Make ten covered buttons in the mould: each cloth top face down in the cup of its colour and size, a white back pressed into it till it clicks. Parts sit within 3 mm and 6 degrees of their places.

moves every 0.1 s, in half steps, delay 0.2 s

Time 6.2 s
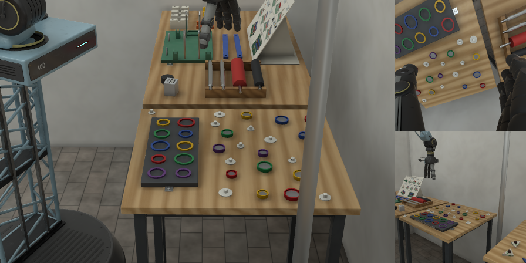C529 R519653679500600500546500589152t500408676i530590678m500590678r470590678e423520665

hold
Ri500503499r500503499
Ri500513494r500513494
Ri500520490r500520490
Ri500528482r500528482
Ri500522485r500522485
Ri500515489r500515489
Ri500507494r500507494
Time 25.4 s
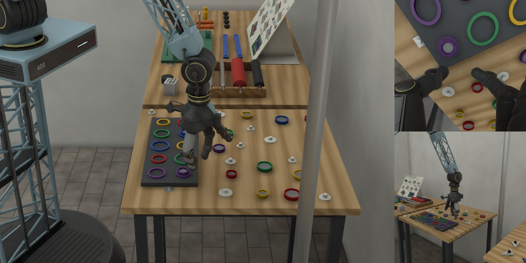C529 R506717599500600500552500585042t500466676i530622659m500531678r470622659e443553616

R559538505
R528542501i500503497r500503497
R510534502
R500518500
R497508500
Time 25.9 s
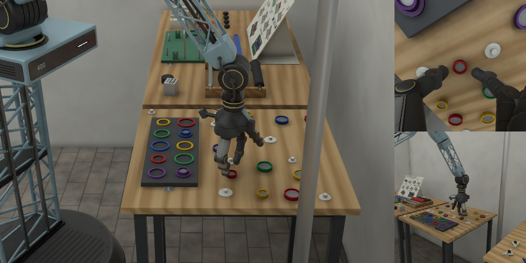C529 R526724600499600500553500585042t500466676i530625657m500531678r470625657e455565617

hold
hold
R499506499t500503500m500498500
R497512500t500506500m500494500
hold
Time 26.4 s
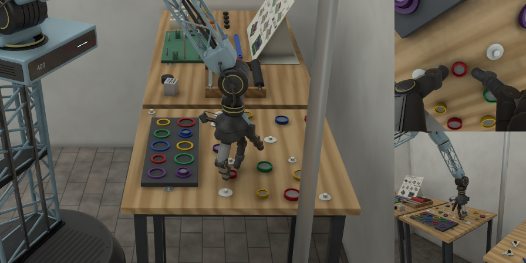C529 R527727600500600500553500585042t500466676i530625657m500531678r470625657e456567616

Rt500506500m500494500
Rt500506500m500494500
R500496500t500506500m500494500
R501482499t500503499i500499501m500496499r500499501
R497466500i500495504r500495504
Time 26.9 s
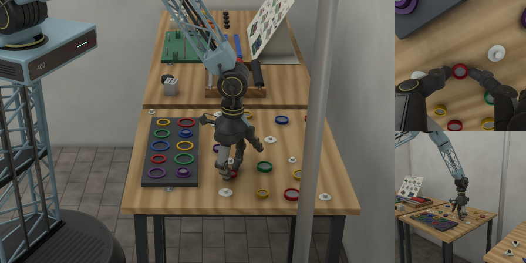C529 R526728600500600500553500585029t500473676i530625657m500525679r470625657e457567616

R483452505500502500500t500501499i500493506r500494506
R464452512501506501500i500493505r500493505
R439464519501512501500
R414482529500516500500t500502499i500497502r500497503
R394494536500520500500
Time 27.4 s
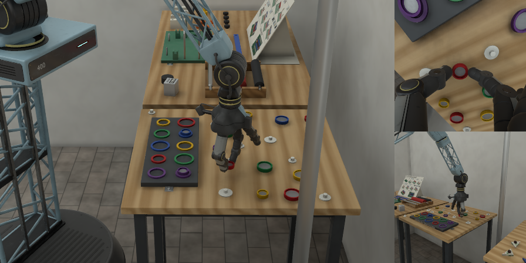C529 R523720601500600500554500584028t500473676i530619662m500525679r470619661e452560618

R381496540501522501500
R377498542501524501500i500499501r500501499
R379500540501524501500
R390500538501520501500
R404500533500518503500
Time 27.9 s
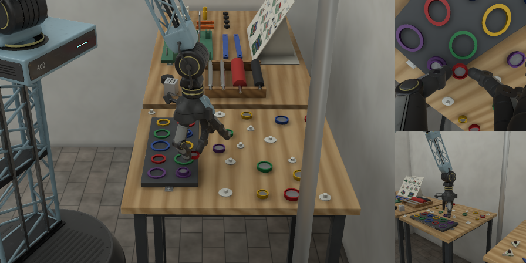C529 R496717610501600500568500573028t500473676i530616664m500524679r470616664e443546624

R429502523500512503500
R454508516501508501500
R479518506501504501500
R492526500
R500520500
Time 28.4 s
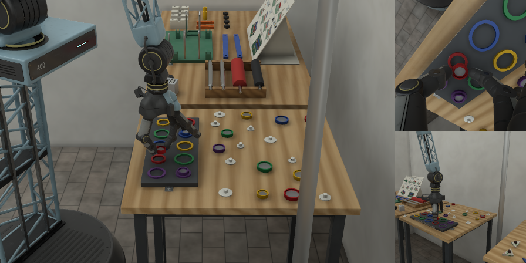C529 R475718618501600500578499563028t500473676i530615664m500524679r470616665e437539629

hold
hold
hold
R499504501
R497508500
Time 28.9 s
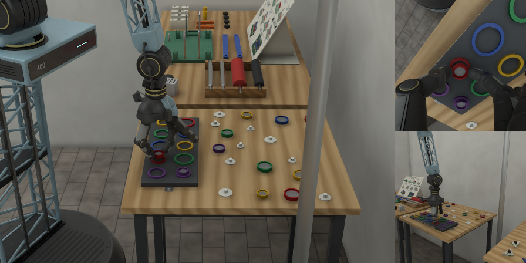C529 R473721618500600500578500562028t500473676i530615664m500524679r470616665e440542628

R497512500
R500512500
R500508500
hold
R500500500
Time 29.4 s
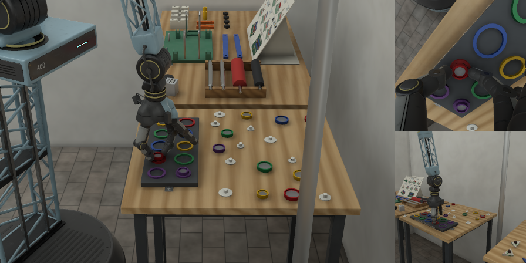C529 R473723618500600500578500562028t500473676i530615664m500524679r470616665e442543628

hold
Rm500497499r500503498
Rt500501500m500499500r500501499
R500498500t500499500m500501500r500499500
Rr500499501
Rt500499500m500501500r500498502
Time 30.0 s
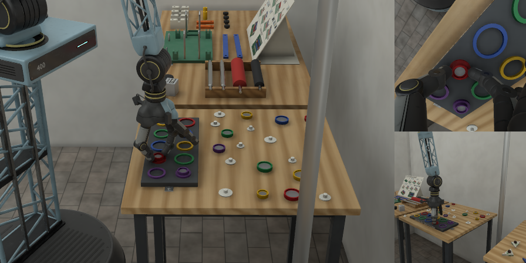C529 R473724618500600500578500562029t500473676i530615664m500525679r470617664e442544628

Rt500498500m500501500r500497502
R500498500t500497500m500503500r500499500
R500482500t500494500i500503498m500506500r500504497
R503468497i500506496r500509493
R514466489t500497500i500507495r500508493
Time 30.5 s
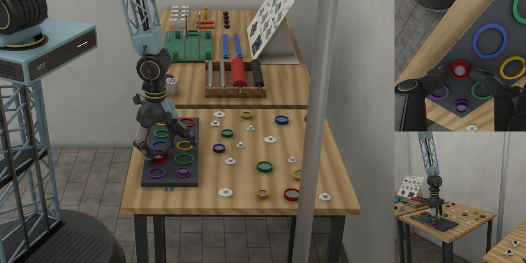C529 R473723618500600500578500562034t500470676i530615664m500527679r470613666e442543628

R532476481i500505496r500505495
R558488465i500503497m500500499r500505496e506510495
R581496454r500505496e520524486
R601500444i500502498e528536477
R609502435i500504496r500504496e531544468
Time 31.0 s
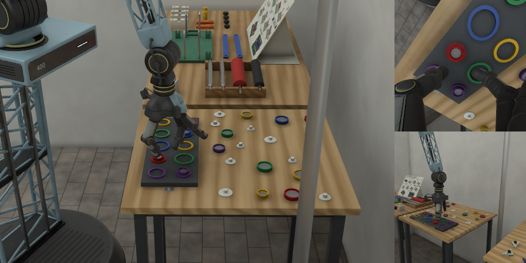C529 R484717611500600501578500562042t500466676i530622660m500531678r470621660e439542627

R612502433499500499500r500502498e533548468
R615500433
R615500433
R614502434i500503497
R614502434
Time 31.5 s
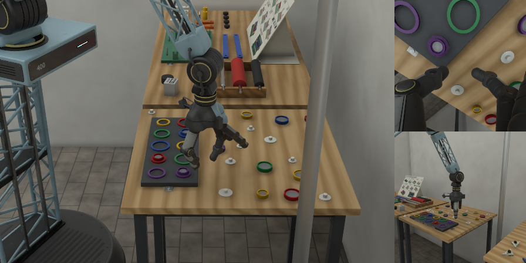C529 R510717596499600501578500562042t500466676i530622660m500531678r470624657e446552620

R612500435
R602502439
R588510447
R566524462i500503497
R545538474
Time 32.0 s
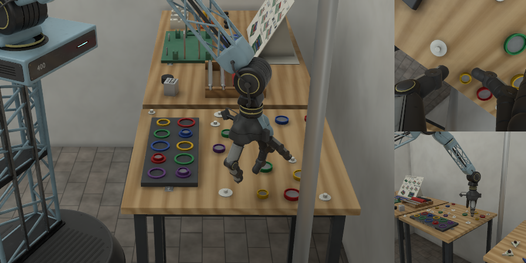C529 R538717580499600501578500562042t500466676i530621660m500531678r470624657e457570613

R522540488
R506534497i500503497
R500520500
hold
Ri500503497
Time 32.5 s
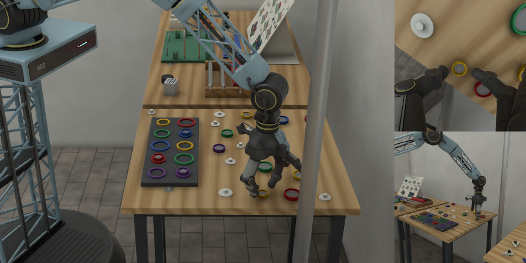C529 R546726575500600500578500562042t500466676i530619662m500531678r470624657e463584611

hold
Ri500503497
Ri500503497
R499502501t500505499i500507494m500497500
R499508501t500506499m500496500
R499510501m500496500
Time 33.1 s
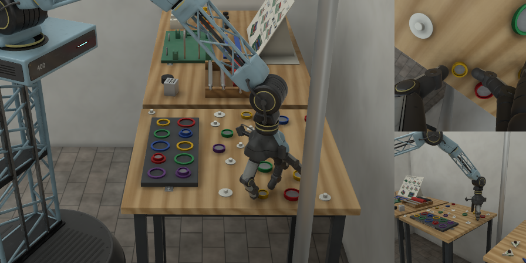C529 R546726575500600500578500562042t500466676i530617664m500531678r470624657e463584611

R500506500t500505500m500496500
Rt500504500m500496500
Rt500504500m500496500
R500500500500502500500t500504500m500496500
Rt500501500m500498500r500499500
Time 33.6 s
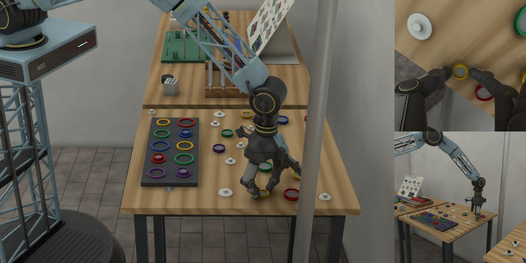C529 R546728575500600500578500562029t500473676i530623658m500526678r470624657e464585610

R500490500i500499501m500498499r500496503
R500474500i500498502r500494505
R494458508t500503499i500497502m500496499r500496503
R484450524i500497502r500496503
R467456547500502500500r500497503
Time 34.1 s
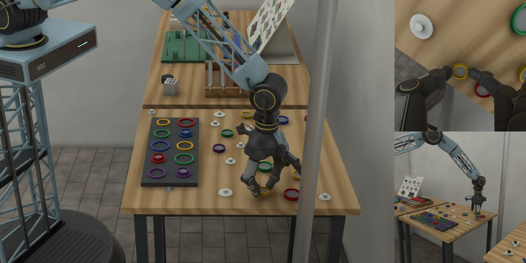C529 R546723576500600500579500562028t500474676i530621660m500525678r470619661e462582611

R450474572i500496503r500497502
R432490594501504501500
R422498609501506501500
R417498616501506501500
R414498619500506503500
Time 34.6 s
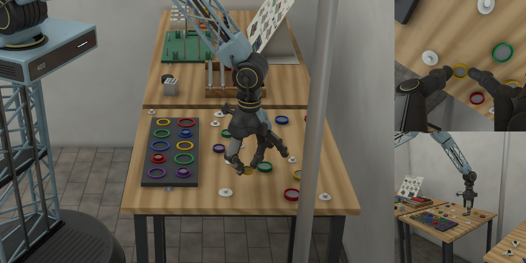C529 R532717595501600500581499559027t500474676i530617663m500525678r470615664e457563621

R416498621501506501500
R416500621501506501500
R416500618501506501500
R416500618501506501500
R416500618501506501500
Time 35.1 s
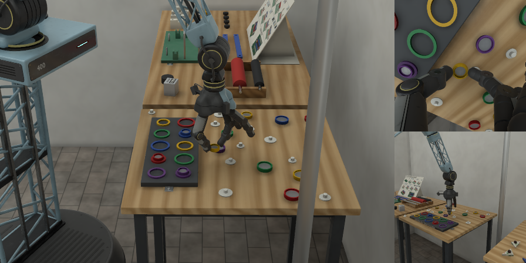C529 R512717623501600500584499555027t500474676i530616664m500525678r470615664e453551634

R416500618500506503500
R416500618500504503500
R417498619501504501500
R420498611501506501500
R426500600501506501500
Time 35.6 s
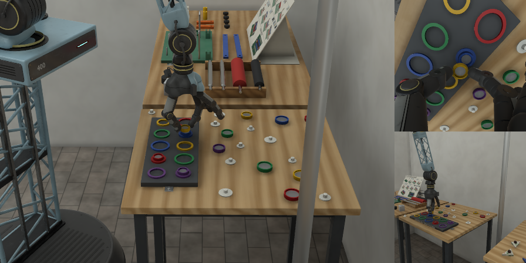C529 R491717653500600499586500551027t500474676i530616664m500525678r470615664e450540654

R442502579
R459504555501502501500
R478512532
R491522514
R498524504
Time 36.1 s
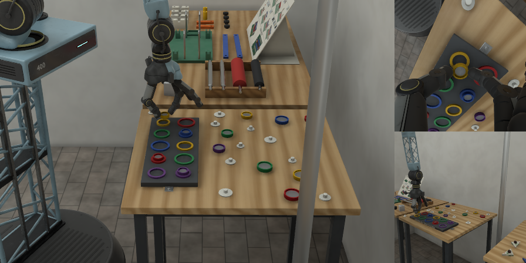C529 R476718674501600500588500547027t500474676i530616664m500525678r470615664e448536672

hold
hold
R499500499
hold
hold
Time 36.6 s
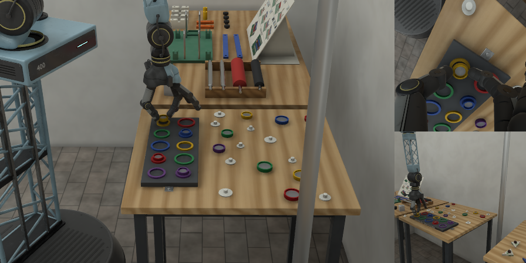C529 R475721675500600500588500547027t500474676i530616664m500525678r470615664e451539674

R500504497
R500508497
R501514499
R500514500
hold
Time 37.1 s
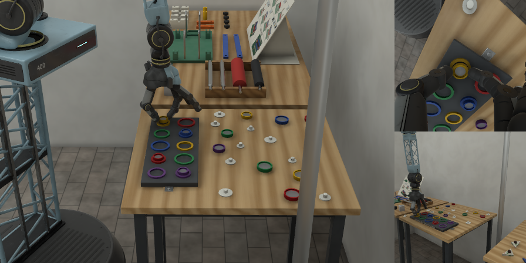C529 R475723675500600500588500547027t500474676i530616664m500525678r470615664e452539673

hold
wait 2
Rt500501500m500498500
R500498500t500501500m500499500
Rt500499500m500501500
Rt500499500
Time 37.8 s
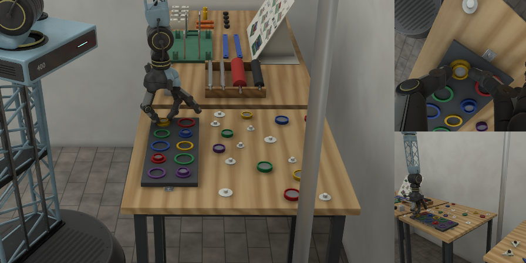C529 R475724675500600500588500547028t500474676i530616664m500525678r470615664e454541673

Rt500498500m500501500
R500496500m500502500
R499482499t500495500i500501500m500505500
R501468499t500491500i500504497m500508500r500505497
R514468495t500491500i500506495m500507500r500506496
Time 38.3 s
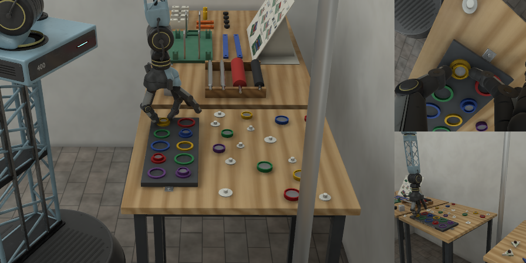C529 R476723675500600500588500547031t500472676i530616664m500527678r470615664e452540673

R534476490i500505495m500505500r500507495
R563488482i500503497r500505496
R586496477i500503497
R604502471i500506494
R617502467e534532484
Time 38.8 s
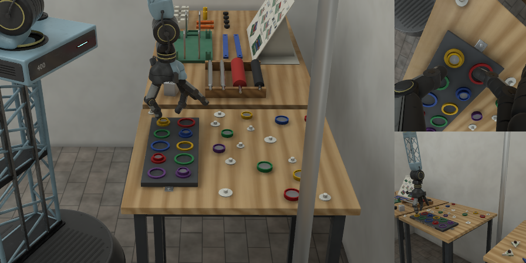C529 R484717672500600500588500547048t500463676i530618663m500535678r470624658e450538669

R621500465e536536485
R620500467i500507494e537538481
R609504466499502499500e535540478
R594510472i500503497
R570522481i500503497
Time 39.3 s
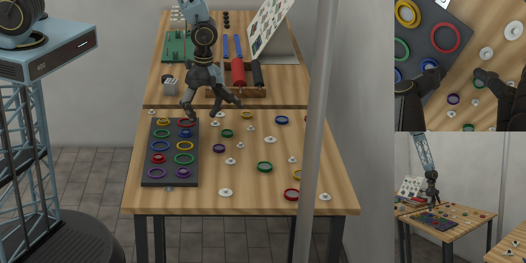C529 R511717665499600500588500548049t500463676i530619662m500535678r470624657e458545665

R547534489i500503497
R521540494
R507536499
R499520501i500505496
hold
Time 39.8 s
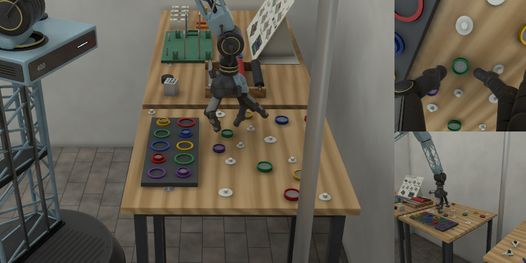C529 R528724660499600500588501547049t500463676i530621660m500535678r470624657e467556662

Ri500502498
hold
Rt500502500m500498500
R500506500t500506500m500494500
R500510500
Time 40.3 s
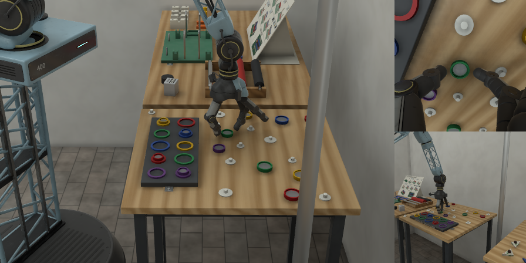C529 R528726660500600500588500547049t500463676i530625657m500535678r470624657e468558662

R500510500t500506500m500494500
Rt500506500m500494500
Rt500506500m500494500
R500496500t500502499m500497499
R500482500i500496503m500496498r500497502
